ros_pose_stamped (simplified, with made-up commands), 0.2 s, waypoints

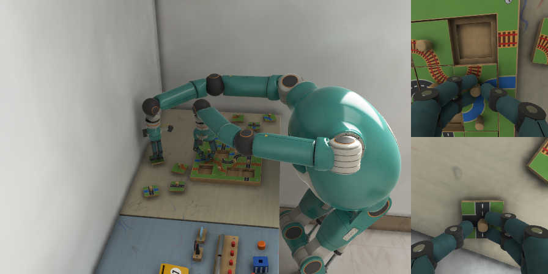R 657 -302 28, 0 0 -100, -12 99 0, 15, tips 0 -17 145, 12 15 147, -12 15 147. L 455 -220 39, -5 4 -100, 89 -45 -6, 3, tips 0 9 146, 12 -11 147, -12 -11 147. Base. Camera 755 1311 1199, -16 -81 -56, -98 21 -2
right_pose: {position: {x: 0.6574, y: -0.3023, z: 0.0282}, orientation: {x: 0.061, y: -0.998, z: 0.000, w: 0.001}}
right_gripper: {position: 0.0147}
right_thumb: {thumb_x: 0.0000, thumb_y: -0.0167, thumb_z: 0.1454}
right_index: {index_x: 0.0115, index_y: 0.0150, index_z: 0.1468}
right_middle: {middle_x: -0.0115, middle_y: 0.0152, middle_z: 0.1468}
left_pose: {position: {x: 0.4549, y: -0.2198, z: 0.0386}, orientation: {x: -0.852, y: -0.523, z: 0.010, w: 0.028}}
left_gripper: {position: 0.0027}
left_thumb: {thumb_x: 0.0000, thumb_y: 0.0090, thumb_z: 0.1455}
left_index: {index_x: 0.0115, index_y: -0.0107, index_z: 0.1469}
left_middle: {middle_x: -0.0115, middle_y: -0.0108, middle_z: 0.1468}
base: {forward: 0.0000, left: 0.0000, turn_left: 0.000}

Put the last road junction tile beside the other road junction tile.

right_pose: {position: {x: 0.6574, y: -0.3023, z: 0.0252}, orientation: {x: 0.062, y: -0.998, z: 0.000, w: 0.001}}
right_gripper: {position: 0.0053}
right_thumb: {thumb_x: 0.0000, thumb_y: -0.0117, thumb_z: 0.1454}
right_index: {index_x: 0.0115, index_y: 0.0090, index_z: 0.1468}
right_middle: {middle_x: -0.0115, middle_y: 0.0102, middle_z: 0.1468}
left_pose: {position: {x: 0.4549, y: -0.2198, z: 0.0316}, orientation: {x: -0.851, y: -0.524, z: 0.009, w: 0.027}}
left_gripper: {position: 0.0000}
left_thumb: {thumb_x: 0.0000, thumb_y: 0.0063, thumb_z: 0.1444}
left_index: {index_x: 0.0115, index_y: -0.0096, index_z: 0.1465}
left_middle: {middle_x: -0.0115, middle_y: -0.0090, middle_z: 0.1460}
base: {forward: -0.0001, left: 0.0001, turn_left: 0.000}
